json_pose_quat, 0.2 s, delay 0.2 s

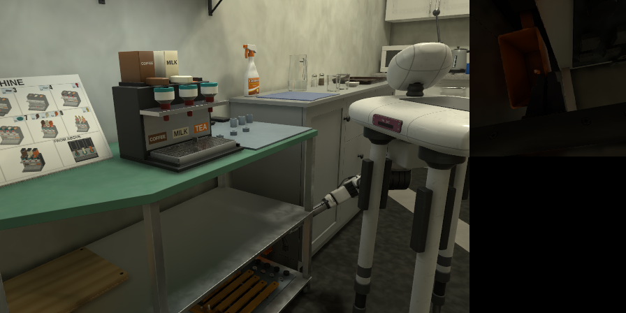R 718 376 173, 60 43 -67, -62 78 -5, 2. Base. Camera -873 785 1103, 95 -16 -27, -17 -98 -3
{"arm": {"position": [0.718, 0.376, 0.173], "rotation": [0.391, -0.309, 0.860, 0.111], "gripper": 0.002}, "base": [0.000, 0.000, 0.000]}

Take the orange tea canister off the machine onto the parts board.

{"arm": {"position": [0.715, 0.369, 0.177], "rotation": [0.363, -0.311, 0.872, 0.107], "gripper": 0.000}, "base": [0.000, 0.000, -0.001]}
